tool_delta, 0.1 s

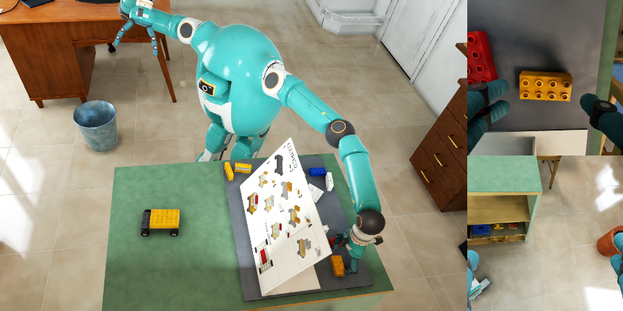R -318 771 1209, -18 77 -61, -97 -25 -3, 126, tips 0 -75 146, 12 74 147, -12 74 147. L 433 1040 490, -1 100 0, 7 0 -100, 69, tips 0 43 146, 12 -43 147, -12 -43 147. Base. Camera 1964, 6 75 66, 100 -8 0

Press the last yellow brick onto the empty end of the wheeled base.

R500500500 L501501527500500501490t500496499i500503500m500503500 B500500500
